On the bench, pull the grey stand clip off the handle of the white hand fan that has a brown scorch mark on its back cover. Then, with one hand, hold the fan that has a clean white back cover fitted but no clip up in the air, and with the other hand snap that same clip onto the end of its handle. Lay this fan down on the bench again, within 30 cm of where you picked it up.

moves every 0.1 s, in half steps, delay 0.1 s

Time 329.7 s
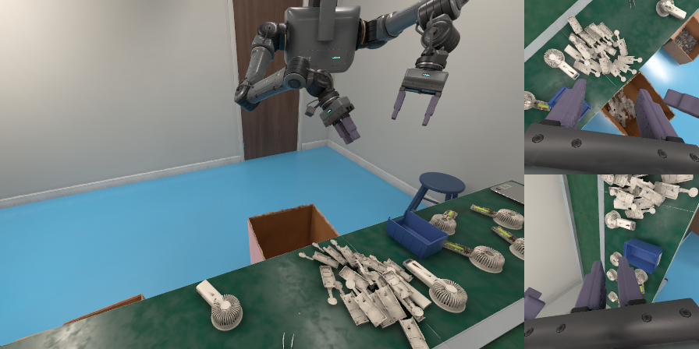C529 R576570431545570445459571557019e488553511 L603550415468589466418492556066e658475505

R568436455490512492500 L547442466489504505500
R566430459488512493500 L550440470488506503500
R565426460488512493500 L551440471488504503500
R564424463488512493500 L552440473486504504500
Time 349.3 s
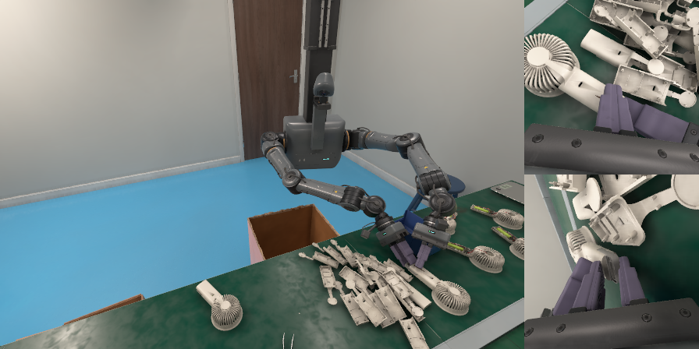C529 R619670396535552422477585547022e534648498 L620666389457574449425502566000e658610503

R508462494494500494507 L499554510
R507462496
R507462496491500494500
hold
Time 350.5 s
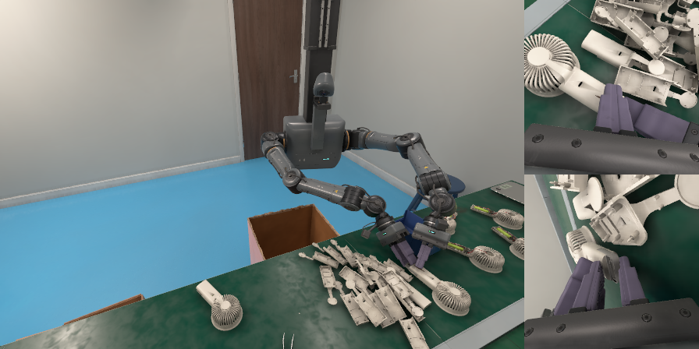C529 R619670395535553423477585547023e534647498 L621666389457574448424502565000e658610503

R507456493 L499558513
L499560513
L499562513
hold
R508454494
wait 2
R507452493 L499564513
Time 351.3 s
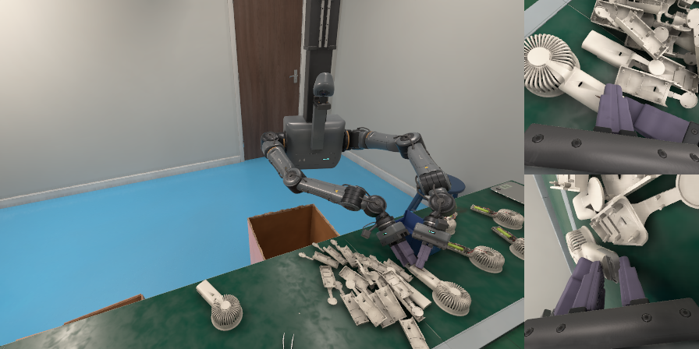C529 R619670395535553423477585548023e535647498 L621666389457574448424502565000e658610503

L497568514
hold
R508450494
hold
hold
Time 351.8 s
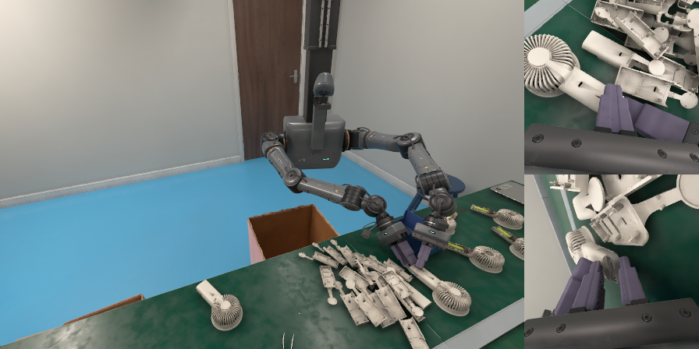C529 R619670395535553423476585548023e535647498 L621666388457573448424502565000e658610503

R507450493 L497572514
R509448492 L497574514
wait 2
R509446492
R509444492
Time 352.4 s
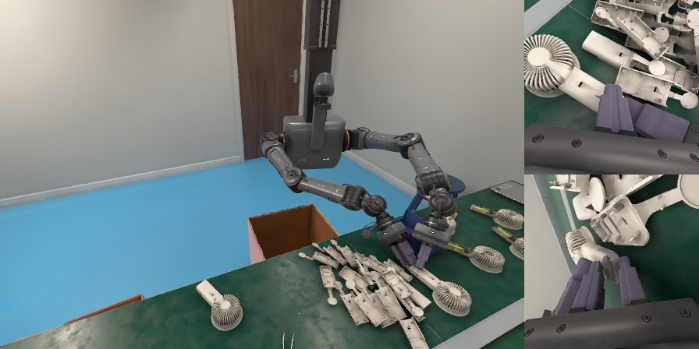C529 R619670395535554423476584548023e535646498 L621666388457573447424502565000e658610503

hold
L497576517
R509444492
hold
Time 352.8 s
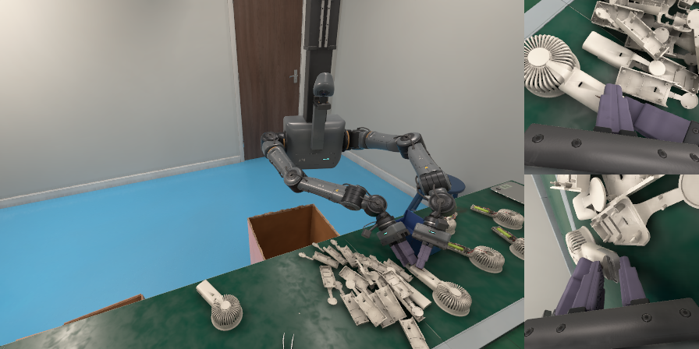C529 R619670395535554424476584548023e535646498 L621666388457573447424503565000e659610503

R509444492487500492490 L497576517
hold
R508446494
hold
R509444492489500491496
hold
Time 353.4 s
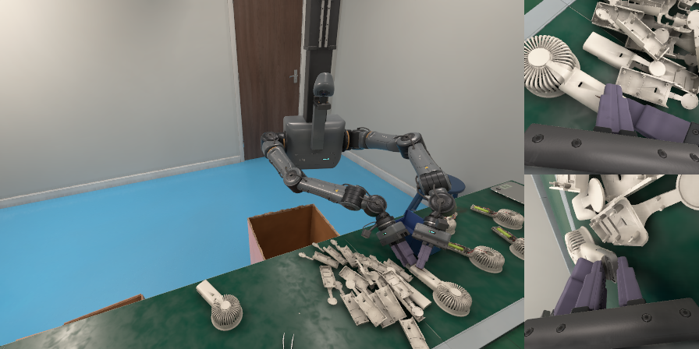C529 R619670395535555424476584549019e535646498 L621666388457573447424503565000e659610503

R509444492487500492500
hold
hold
hold
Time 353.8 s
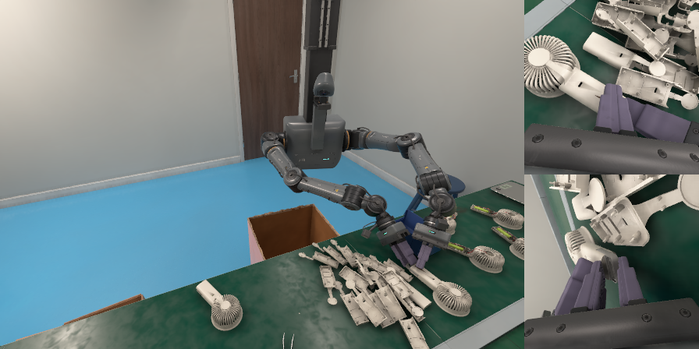C529 R619670395535554424476584549020e535646498 L621666388457573447424503565000e659610503

hold
R510444493
R509442492487500492505
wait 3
R510440493
hold
hold
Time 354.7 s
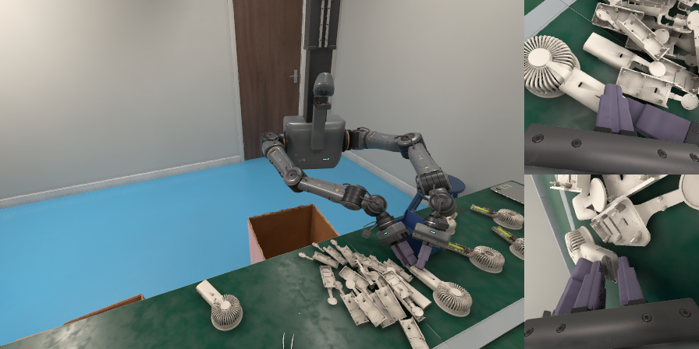C529 R619670395535555424476584549021e535646498 L621666388457573446424503565000e659610504

hold
R511440491
R511438491
hold
hold
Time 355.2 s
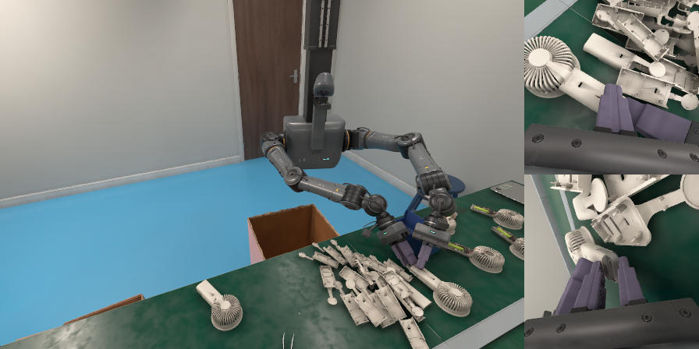C529 R619670395535555424475584549021e536645498 L621665388457572446424503565000e659610504

R511438491
R511436491
hold
hold
R512436492
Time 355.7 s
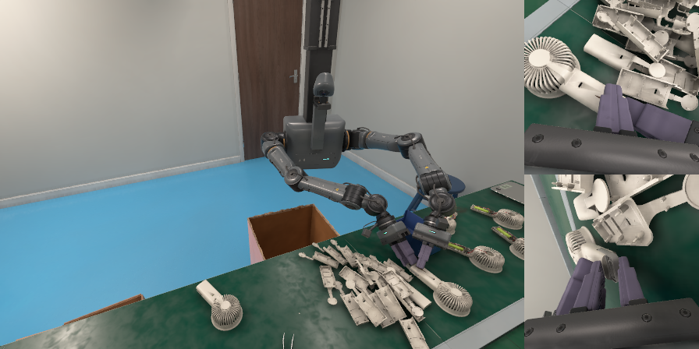C529 R619669395535555424475583549021e536645498 L621665388457572446424503565000e659610504

hold
R512436492
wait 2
R511434491
hold
R513434491
